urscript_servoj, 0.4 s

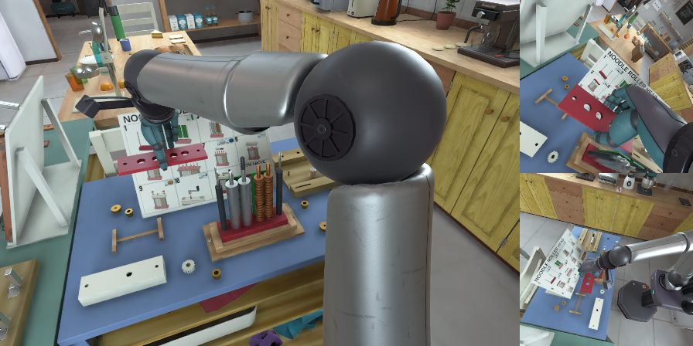R joints 5 24 29 79 -28 46 28, 631 147 277, 0 0 -100, 100 6 0, 52, tips 16 11 124, 21 79 125, 4 79 126, -13 78 121, -25 82 109. Torso joints 606. Base. Camera 42 121 645, 75 -25 -61, -34 -94 -3
servoj([0.0948, 0.4120, 0.5077, 1.3745, -0.4873, 0.8065, 0.4830])
rq_move(117)
set_thumb([0.016, 0.011, 0.124])
set_index([0.021, 0.079, 0.125])
set_middle([0.004, 0.079, 0.126])
set_ring([-0.013, 0.078, 0.121])
set_little([-0.025, 0.082, 0.109])
set_torso([0.606])
set_base([0.000, 0.000, 0.0000])

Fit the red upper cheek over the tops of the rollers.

servoj([0.4000, 0.2778, 0.5386, 1.5077, -0.2518, 0.7538, 0.1786])
rq_move(155)
set_thumb([0.016, 0.036, 0.120])
set_index([0.021, 0.066, 0.123])
set_middle([0.004, 0.071, 0.124])
set_ring([-0.012, 0.075, 0.121])
set_little([-0.025, 0.083, 0.109])
set_base([0.000, 0.000, 0.0001])
